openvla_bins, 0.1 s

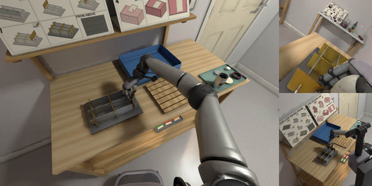R -48 25 624, 0 83 55, -92 22 -33, 0, tips 13 34 104, 20 44 105, 5 44 105, -9 36 47. Base. Head -4 53. Camera 590, 0 -60 -80

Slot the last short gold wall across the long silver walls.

128 130 131 128 128 128 0 128 128 128 128 128 128 128 128 128 128 128 128 128 128 128 128 128
